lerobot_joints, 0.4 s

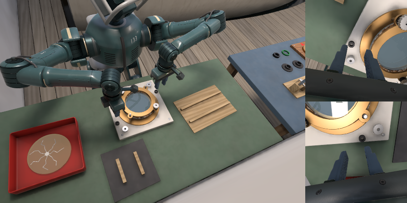R joints 121 36 -101 106 -64 91 -30, 406 -125 969, 0 0 -100, 99 15 0, 35. L joints 132 39 -108 120 -57 83 89, 338 124 968, 0 0 -100, 26 -97 0, 35. Torso joints 259. Base. Camera 787 -193 1652, -45 30 -84, 39 91 11
{"right_j1.pos": 120.6, "right_j2.pos": 36.2, "right_j3.pos": -100.6, "right_j4.pos": 106.4, "right_j5.pos": -64.4, "right_j6.pos": 90.9, "right_j7.pos": -30.4, "right_grip.pos": 32, "left_j1.pos": 132.4, "left_j2.pos": 38.7, "left_j3.pos": -108.0, "left_j4.pos": 120.4, "left_j5.pos": -56.9, "left_j6.pos": 83.3, "left_j7.pos": 89.5, "left_grip.pos": 32, "t1.pos": 259.1, "forward.pos": 0.0, "left.pos": 0.0, "turn_left.pos": 0.0}

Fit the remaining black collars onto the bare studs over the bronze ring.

{"right_j1.pos": 113.5, "right_j2.pos": 36.0, "right_j3.pos": -97.7, "right_j4.pos": 104.1, "right_j5.pos": -69.8, "right_j6.pos": 91.4, "right_j7.pos": -79.8, "right_grip.pos": 32, "left_j1.pos": 142.1, "left_j2.pos": 37.0, "left_j3.pos": -117.0, "left_j4.pos": 125.5, "left_j5.pos": -51.9, "left_j6.pos": 75.2, "left_j7.pos": 139.6, "left_grip.pos": 32, "t1.pos": 259.6, "forward.pos": 0.0, "left.pos": 0.0, "turn_left.pos": 0.0}
